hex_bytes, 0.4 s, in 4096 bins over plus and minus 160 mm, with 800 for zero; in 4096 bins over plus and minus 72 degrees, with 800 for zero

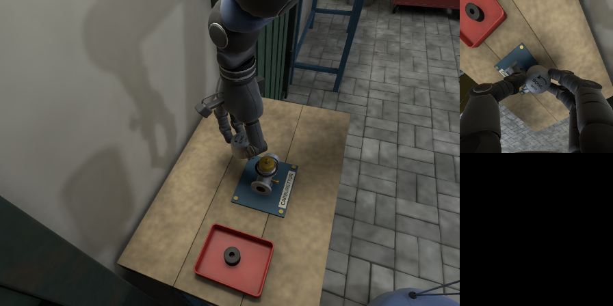R -9 464 391, 0 100 1, -49 -1 87, 39, tips 0 -30 176, 15 30 178, -15 31 178. Camera 599, -6 79 61, 100 8 0

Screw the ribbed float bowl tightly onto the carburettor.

6995DA7787F3804897D7B800800800800800800800800800
